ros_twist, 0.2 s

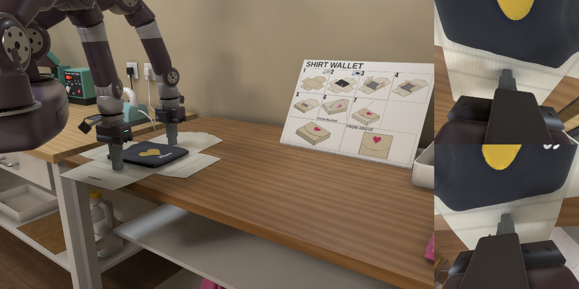R 252 161 17, 0 0 -100, 67 -74 0, 0. L 446 336 15, 0 0 -100, -68 73 0, 0. Base. Camera 235 -951 397, 26 92 -29, 96 -29 -4

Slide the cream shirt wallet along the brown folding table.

right_twist: {linear: {x: -0.005, y: -0.003, z: 0.006}, angular: {x: 0.00, y: 0.00, z: 0.00}}
right_gripper: {position: 0.000}
left_twist: {linear: {x: -0.004, y: -0.002, z: 0.009}, angular: {x: 0.00, y: 0.00, z: 0.00}}
left_gripper: {position: 0.000}
cmd_vel: {linear: {x: 0.000, y: 0.000}, angular: {z: 0.00}}
